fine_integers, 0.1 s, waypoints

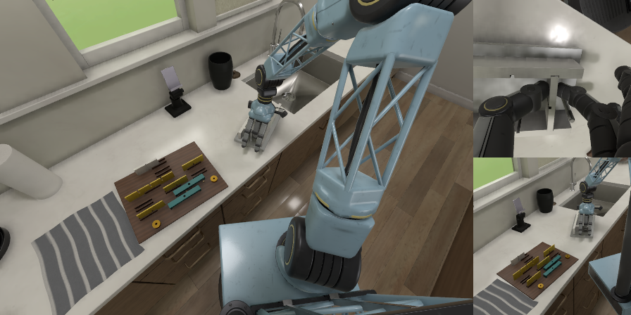R 602 30 979, -11 7 -99, -85 51 13, 3, tips 0 -14 175, 30 95 176, 0 12 177, -30 98 175. Camera 11 195 1677, 55 -6 -83, -11 -99 0
60209,2962,97879,15233,-26779,-1789,295,0,-1399,17483,3034,9483,17649,0,1226,17664,-3034,9846,17509

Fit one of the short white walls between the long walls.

60230,3040,97714,15252,-26779,-1776,0,0,1235,16113,3034,9477,17655,0,-2578,15461,-3034,9474,17620
